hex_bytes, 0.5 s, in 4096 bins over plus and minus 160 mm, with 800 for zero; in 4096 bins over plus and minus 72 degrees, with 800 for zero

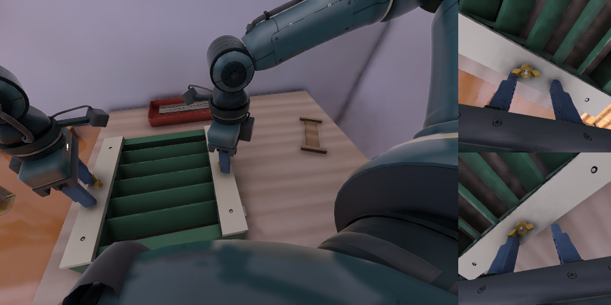R -1 323 277, -1 100 1, 26 -1 96, 48. L -278 322 197, 1 100 0, 46 -1 -89, 48. Base. Head -28 48. Camera 399, 0 74 67, 100 0 0

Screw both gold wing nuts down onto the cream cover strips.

8AF76D8117FB7F86C890D8A87728188047FA6CC90D800800800800800
